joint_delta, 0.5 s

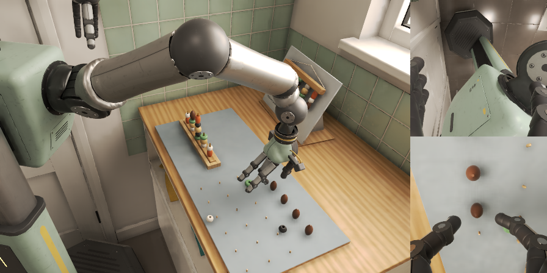R joints 31 129 -72 100 -52 28 -49, 149 -713 67, -1 2 -100, -57 82 3, 43, tips 0 -32 145, 23 103 129, 0 29 147, -23 103 129. L joints 162 -11 -95 82 -65 84 -127, 226 -169 411, -22 3 -98, -82 -55 17, 126, tips 0 76 145, 23 -74 147, 0 -74 147, -23 -74 147. Torso joints 684. Camera -516 -632 728, 77 15 -63, 20 -98 1

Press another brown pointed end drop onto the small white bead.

R507471471495525473508470t500516500i500500500m500486500r500499500 L500501501501500499500500
